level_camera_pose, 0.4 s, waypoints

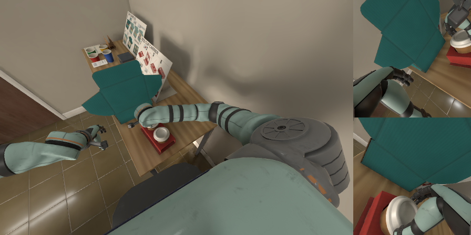R -132 545 349, 3 100 0, -20 1 98, 62, tips 13 1 105, 17 76 106, 3 76 106. L -306 479 205, 1 100 0, 32 0 -95, 70, tips 12 2 105, 18 -80 105, 3 -80 105. Base. Head -28 54. Camera 1457, 2 83 56, 100 -2 0
R467636337503600500480501598062t500500500i500500500m500500500 L423620301501600500532500405070t500500500i500500500m500500500 B500500500 E500500

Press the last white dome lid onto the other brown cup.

R467637337502600502480498598048t500503500i500499500m500498500 Li500499501 E501500
